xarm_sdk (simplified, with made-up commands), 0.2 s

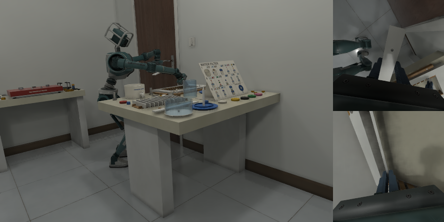R 683 2 775, 55 44 -71, -55 -44 -71, 5. L 400 201 912, 1 0 -100, 99 -14 1, 35. Base. Camera 447 -2347 1055, 1 97 -22, 100 -2 -6
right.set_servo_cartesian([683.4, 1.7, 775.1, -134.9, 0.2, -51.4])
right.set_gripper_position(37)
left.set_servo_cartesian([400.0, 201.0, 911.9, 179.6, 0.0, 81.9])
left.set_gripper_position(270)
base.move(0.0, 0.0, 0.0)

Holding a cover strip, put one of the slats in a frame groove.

right.set_servo_cartesian([688.3, 5.2, 768.1, -134.9, 0.2, -51.9])
right.set_gripper_position(153)
left.set_servo_cartesian([400.0, 200.8, 912.2, 179.6, 0.1, 81.9])
left.set_gripper_position(0)
base.move(-0.2, 0.0, 0.0)
